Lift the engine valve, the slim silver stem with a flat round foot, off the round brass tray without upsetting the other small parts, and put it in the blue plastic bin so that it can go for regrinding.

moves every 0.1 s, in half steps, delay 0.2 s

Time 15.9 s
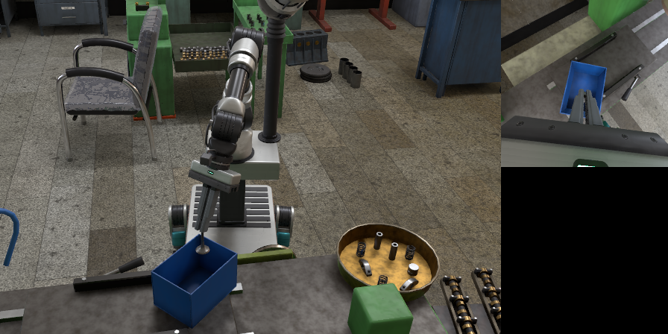C533 R478735535478591465416500554005e506647644

hold
R502526502
R502554502
R502590502
R502610500
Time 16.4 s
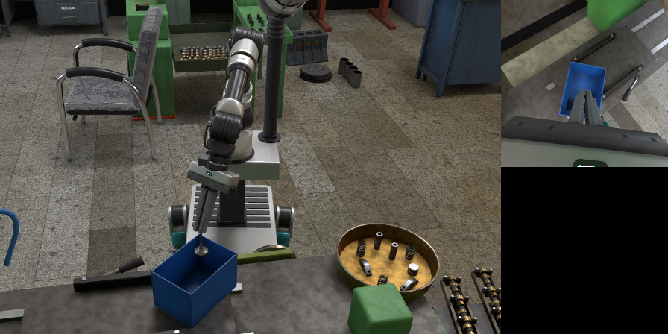C533 R477738535478591465416500555005e506647643

R502624502
R502622502
R501606504
R501586504
R500560502
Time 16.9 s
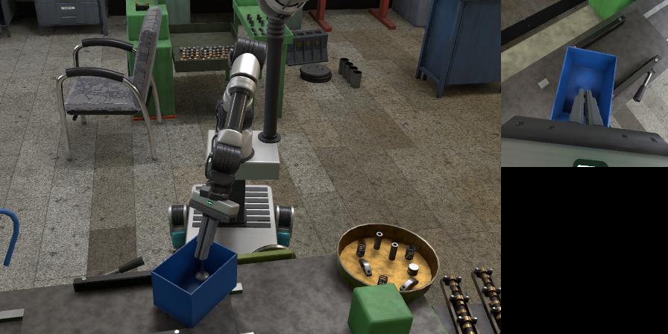C533 R478761535478591465416500555005e507652636

R500538500e512516481
R500518500e510508490
Re507504494
hold
hold
